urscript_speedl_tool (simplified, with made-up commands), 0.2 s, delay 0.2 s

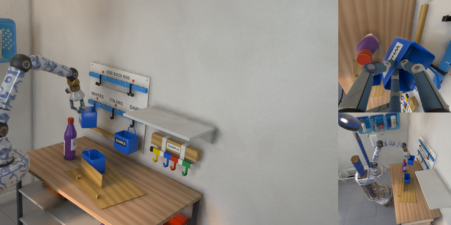R -478 657 1955, 17 95 25, 89 -26 37, 0, tips 0 -9 146, 6 6 145, -6 5 146. Base. Camera 1759, 3 30 95, 99 -11 0

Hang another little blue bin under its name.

speedl(in_tool([0.192, 0.040, 0.151, 0.18, 0.25, -0.89]), a=5)
rq_move(255)
set_thumb([0.000, 0.000, 0.000])
set_index([0.000, 0.000, 0.000])
set_middle([0.000, 0.000, 0.000])
set_base([0.000, 0.000, 0.00])
